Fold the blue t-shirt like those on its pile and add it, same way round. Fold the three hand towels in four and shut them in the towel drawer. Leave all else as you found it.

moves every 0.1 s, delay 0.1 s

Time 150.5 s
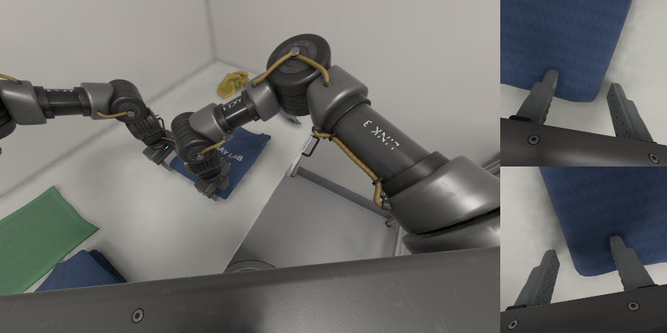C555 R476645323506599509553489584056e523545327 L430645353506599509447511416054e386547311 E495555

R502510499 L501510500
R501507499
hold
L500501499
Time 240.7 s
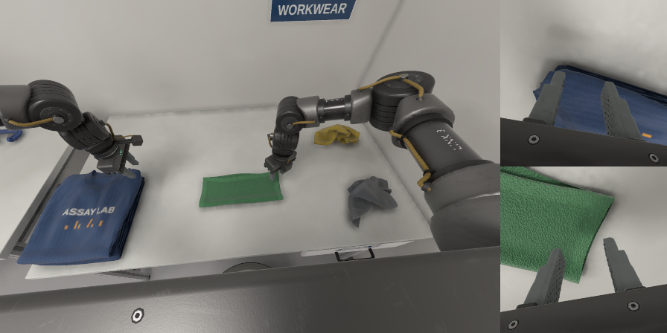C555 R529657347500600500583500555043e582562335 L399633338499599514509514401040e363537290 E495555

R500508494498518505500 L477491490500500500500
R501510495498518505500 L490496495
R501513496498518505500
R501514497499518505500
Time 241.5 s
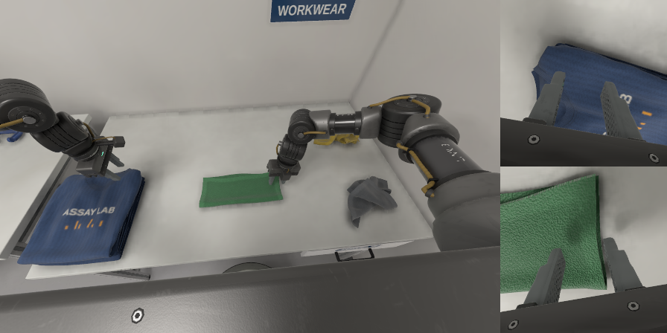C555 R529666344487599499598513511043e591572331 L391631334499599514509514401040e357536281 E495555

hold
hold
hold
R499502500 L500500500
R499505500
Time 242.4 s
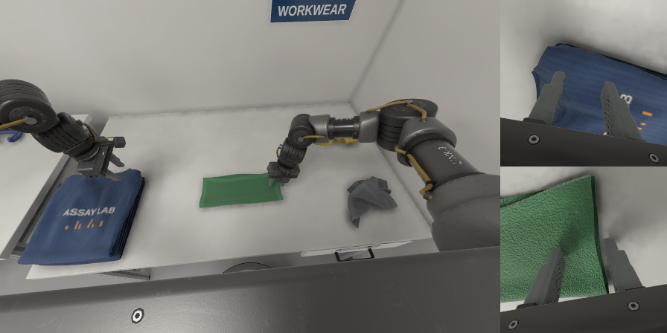C555 R529670344487599499599513510043e591575330 L391631334499599514509514401040e357536282 E495555

R500508500
R500507501
R500505500
hold
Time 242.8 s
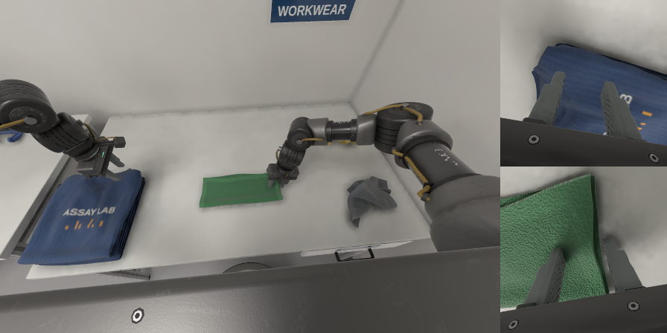C555 R529672344487599499599513510043e590576330 L391631334499599514509514401040e357536282 E495555

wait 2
R499503500500500501496
R497503500500500502490
R496503500500500502490
R495503499499500502493
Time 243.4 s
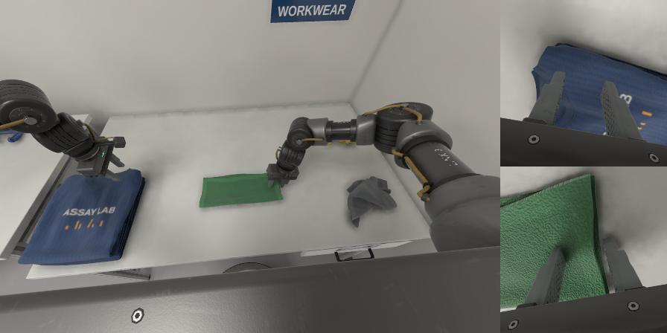C555 R529672344486599499599514510036e591576330 L391631334499599514509514401040e357536282 E495555

R496503499499500502500
R495503499500500502490
R495503499500500502500 L499500500
R496502499500500502497
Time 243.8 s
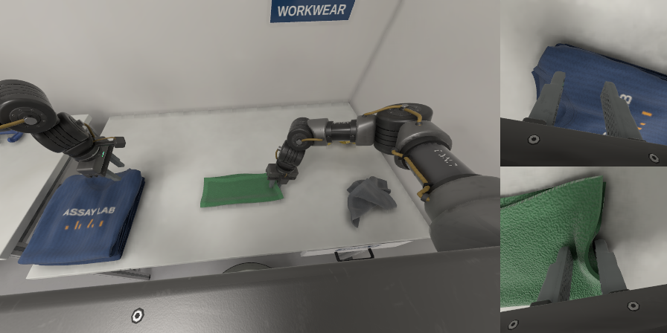C555 R527672344484599499598516510024e590577330 L391631334499599514509514401040e357536282 E495555

R497502499
R498502499500500502496
R497502499
R498502499499500501495
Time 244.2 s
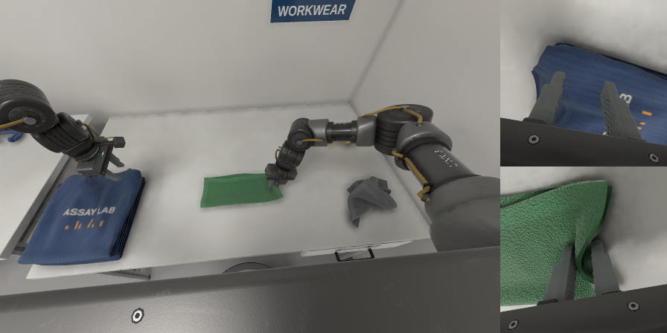C555 R526672344482598499598518510017e591577330 L391631334499599514509514401040e357536282 E495555

R497502499499500501500
R498502499499500501495
R498502499500500501500
R498502499500500501495
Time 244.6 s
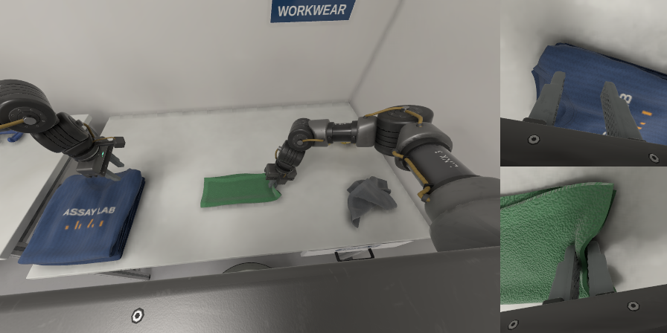C555 R525672344480598498598520509010e591578329 L391631334499599514509514401040e357536282 E495555

R498502499500500501495
R498502499
hold
hold
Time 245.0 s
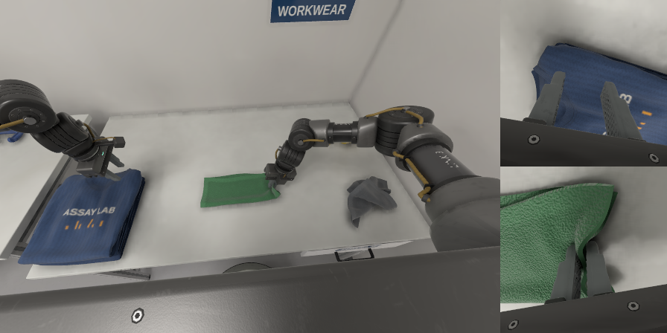C555 R524672344479598498597521509008e592578329 L391631334499599514509514401040e357536282 E495555

hold
R499498499
R498493499
R497488500500500499500
R496486500500500498500
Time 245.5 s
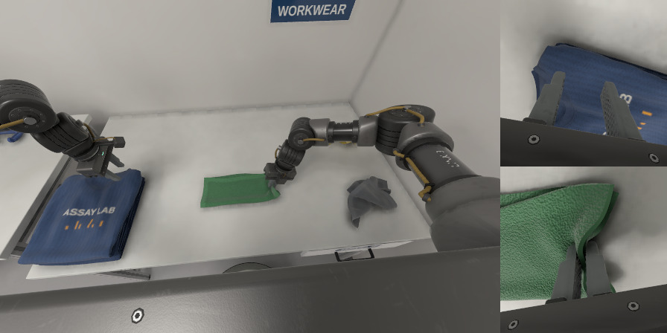C555 R524670344479598498597521509007e591577330 L391631334499599514509514401040e357536281 E495555

R493483499500500497500
R489481498500500497500 L500500500
R486479499500500497500
R483479498500500497500
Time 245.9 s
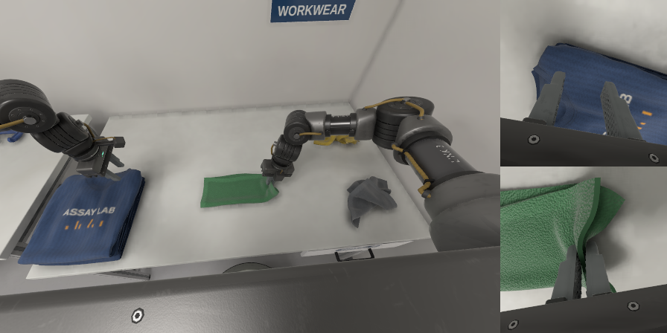C555 R520663343483599498598517509007e587572332 L391631334499599514509514401040e357536282 E495555

R481477498
R479477497500500498500
R486483499500500498500
R493492499
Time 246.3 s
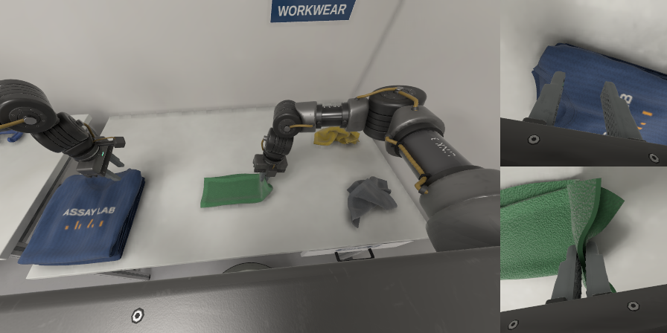C555 R514656343485599498598515509007e582568334 L391631334499599514509514401040e357536281 E495555

hold
hold
hold
hold
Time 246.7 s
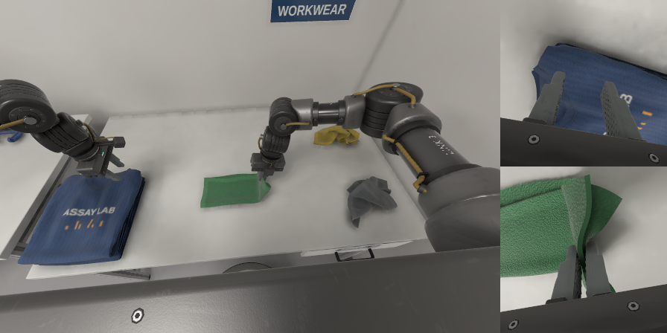C555 R513655343486599498599514509007e579567334 L391631334499599514509514401040e357536281 E495555

hold
hold
hold
hold
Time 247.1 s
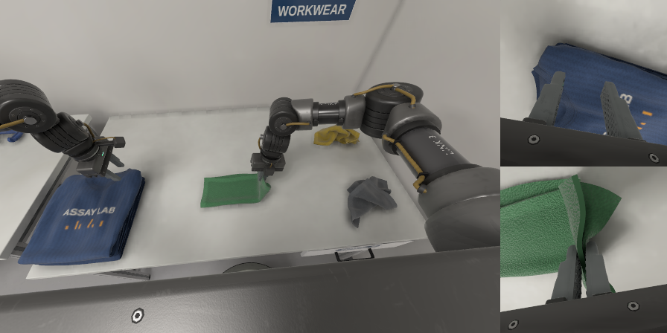C555 R513655343486599498599514509007e579567334 L391631334499599514509514401040e357536281 E495555

hold
hold
hold
hold
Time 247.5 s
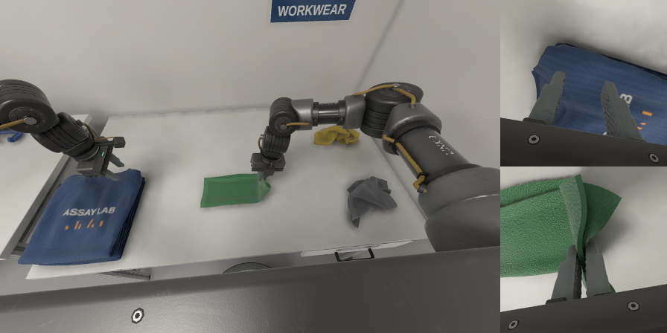C555 R513655343486599498599514509007e579567334 L391631334499599514509514401040e357536281 E495555

hold
hold
R491491499501500498500
R481482498501500496500e472481506
R473476497501500495500e462470507 L500500500
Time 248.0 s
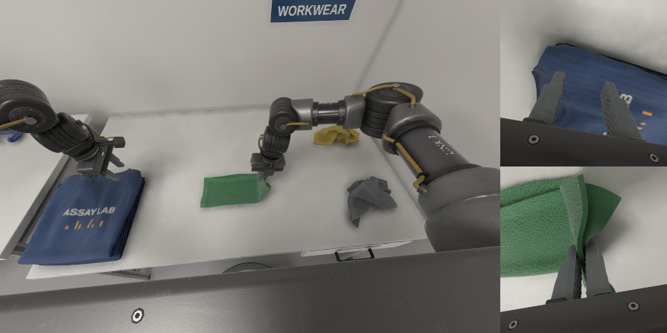C555 R512654342487599499599513509007e578567335 L391631334499599514509514401040e357536281 E495555

R473478497500500494500e458470505
R474482497500500494500e458472503 Le499504500
R476486498500500494500e457474500
R477490498501500494500e458475497 Le499503499
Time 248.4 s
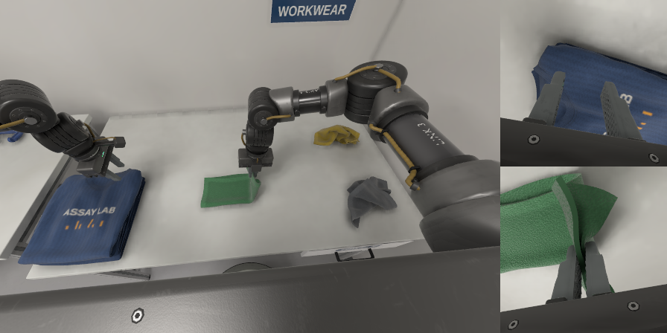C555 R503646342493600499599507509007e564556337 L391631334499599514509514401040e358537282 E495555

R476492498501500495500e460479496
R476497497e466487495
R476501497
R478506498
